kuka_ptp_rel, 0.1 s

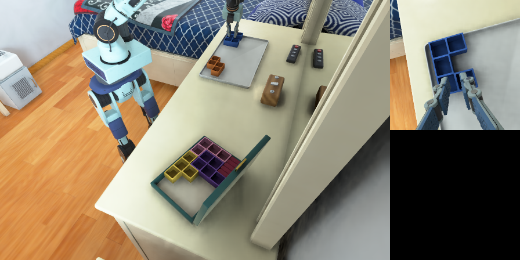R joints -53 47 17 74 6 47 -53, 263 631 79, -15 34 -93, 92 38 -1, 22. Torso joints 433. Base. Camera 1042 -460 765, -46 46 -76, 71 70 -1

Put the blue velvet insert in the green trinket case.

PTP_REL {A1 -0.37, A2 0.34, A3 -0.72, A4 0.35, A5 0.75, A6 -0.69, A7 -0.67}
